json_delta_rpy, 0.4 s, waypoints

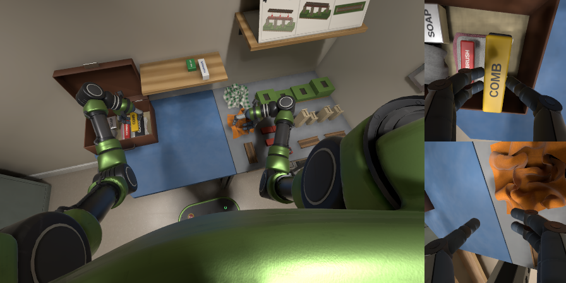R 489 -257 102, 13 48 -87, -22 -84 -50, 46, tips 0 -32 145, 12 31 147, -12 31 147. L 626 255 136, 9 2 -100, 0 -100 -1, 30, tips 0 23 145, 12 -23 146, -12 -23 146. Base. Camera 92 -15 879, 40 -10 -91, -24 -97 0

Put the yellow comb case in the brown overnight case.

{"right": {"position": {"x": 0.0, "y": 0.0, "z": 0.6}, "thumb": {"thumb_x": 0.0, "thumb_y": 0.6, "thumb_z": 0.0}, "index": {"index_x": 0.0, "index_y": -0.5, "index_z": 0.0}, "middle": {"middle_x": 0.0, "middle_y": -0.5, "middle_z": 0.0}}, "left": {"position": {"x": -0.3, "y": 0.3, "z": -22.7}, "rotation": {"roll": 0.0, "pitch": 1.7, "yaw": 0.0}, "grip": 0.12, "thumb": {"thumb_x": 0.0, "thumb_y": -7.3, "thumb_z": -2.1}, "index": {"index_x": 0.0, "index_y": 6.5, "index_z": -1.9}, "middle": {"middle_x": 0.0, "middle_y": 6.5, "middle_z": -0.9}}, "base": {"forward": 0.0, "left": -0.4, "turn_left": 0.0}}
